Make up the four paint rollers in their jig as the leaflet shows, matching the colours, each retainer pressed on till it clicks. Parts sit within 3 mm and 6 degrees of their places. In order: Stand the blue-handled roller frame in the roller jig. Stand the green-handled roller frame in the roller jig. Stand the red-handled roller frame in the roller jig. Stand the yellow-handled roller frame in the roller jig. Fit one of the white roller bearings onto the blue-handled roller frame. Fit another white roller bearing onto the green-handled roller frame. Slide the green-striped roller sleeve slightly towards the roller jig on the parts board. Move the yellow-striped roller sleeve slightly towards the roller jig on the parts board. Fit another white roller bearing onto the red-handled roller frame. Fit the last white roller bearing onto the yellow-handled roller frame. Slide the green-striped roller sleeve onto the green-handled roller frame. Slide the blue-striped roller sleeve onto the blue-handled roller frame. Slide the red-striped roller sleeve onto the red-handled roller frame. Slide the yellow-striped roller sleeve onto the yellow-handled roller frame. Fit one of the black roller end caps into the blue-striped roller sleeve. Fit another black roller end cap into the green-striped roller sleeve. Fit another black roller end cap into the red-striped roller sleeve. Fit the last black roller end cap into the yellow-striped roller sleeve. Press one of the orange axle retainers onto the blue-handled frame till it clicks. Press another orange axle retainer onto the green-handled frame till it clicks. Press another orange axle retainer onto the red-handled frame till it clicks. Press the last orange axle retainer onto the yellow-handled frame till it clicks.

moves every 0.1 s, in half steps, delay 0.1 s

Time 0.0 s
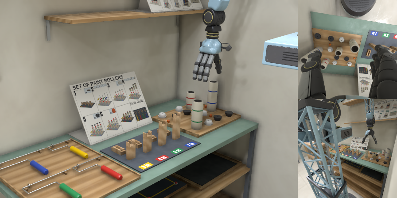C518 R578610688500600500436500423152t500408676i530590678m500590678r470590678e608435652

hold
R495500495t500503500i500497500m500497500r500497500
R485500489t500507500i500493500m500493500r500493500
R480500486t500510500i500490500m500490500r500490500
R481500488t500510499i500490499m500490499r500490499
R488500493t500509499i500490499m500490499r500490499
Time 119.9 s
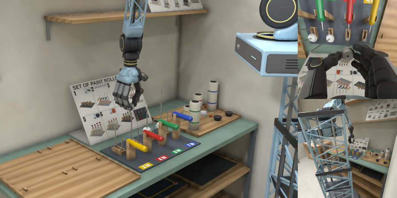C518 R480635640498600499430499428032t500472676i530524678m500528678r470524678e509461600

hold
R498498500500500500500
hold
hold
hold
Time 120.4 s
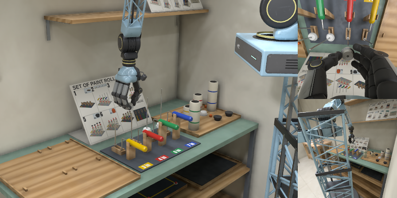C518 R479635641499600500430499428032t500472676i530524678m500528678r470524678e508462599

hold
R503500497
R505502495498500500500
R507504494496500499500
R509504494
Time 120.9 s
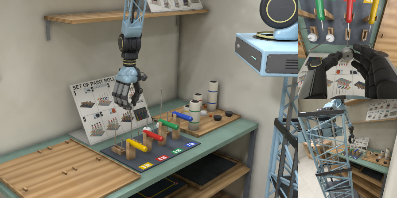C518 R480635640499600499430499428032t500472676i530524678m500528678r470524678e508461599

R509504494496500499500
R508504492
R509504494496500499500
R506504492
R506504492496500499500
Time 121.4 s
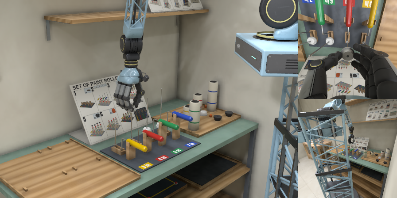C518 R482636638500600495430497429032t500472676i530524678m500528678r470524678e509462602

R505506495
R504506499
R500508502
R500510500
R500510500
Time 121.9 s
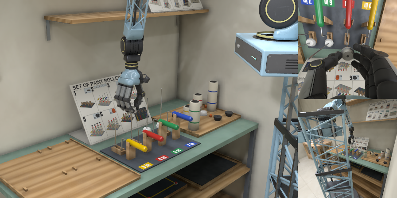C518 R483639637501600494430496429032t500472676i530524678m500528678r470524678e509463603

R500510500
R500512500
hold
hold
hold
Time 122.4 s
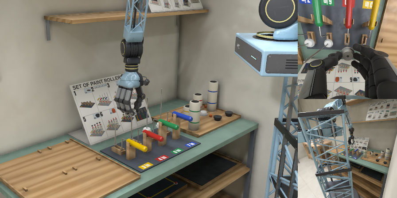C518 R483641637501600494430496429032t500472676i530524678m500528678r470524678e508465604

hold
R500520500
R500542500e486536510
R500560500
R500566500
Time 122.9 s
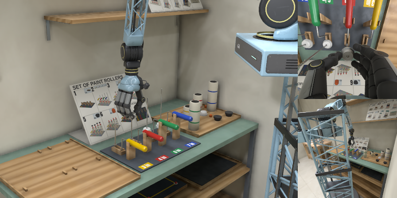C518 R483647637501600494430496429032t500472676i530524678m500528678r470524678e507469606

R500570500
R500568500
R498562500
R500554500
R500540500
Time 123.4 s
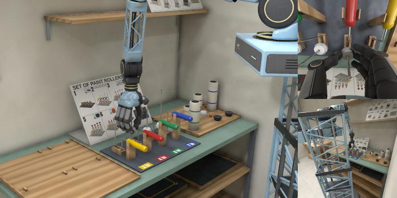C518 R483665637501600494430496429032t500472676i530524678m500528678r470524678e503484612

R500526500
hold
hold
R502500500
hold
